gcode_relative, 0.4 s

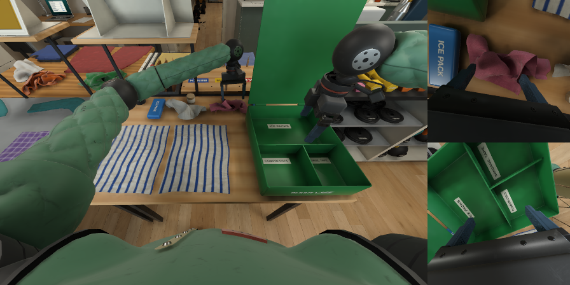R 459 -300 182, 0 0 -100, -97 26 0, 110. L 786 -103 57, -25 -7 -97, 0 100 -7, 96. Base. Head 0 52. Camera 137 -4 508, 61 0 -79, 0 -100 0

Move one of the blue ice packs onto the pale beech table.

T2 G91 G1 X26.6 Y-39.3 Z-2.2 A-2.0 B1.4 C-0.1 S96.0
